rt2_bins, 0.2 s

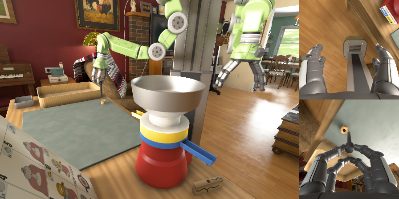R 85 -586 166, -1 -25 -97, 100 -4 0, 14, tips 19 -13 145, 18 17 146, -18 5 145, -18 -3 146. L 368 123 263, 0 0 -100, 0 -100 0, 126, tips 18 74 147, 18 -74 147, -18 -74 147, -18 74 147. Base. Camera 971 -147 395, -93 -11 -34, -13 99 4

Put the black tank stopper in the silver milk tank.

0 164 130 146 127 129 142 255 128 128 128 128 128 128 128 128 128 128 128 128 128 128 128 128 128 128 0 128 128 128 128 128 128 128 128 128 128 128 128 128 128 128
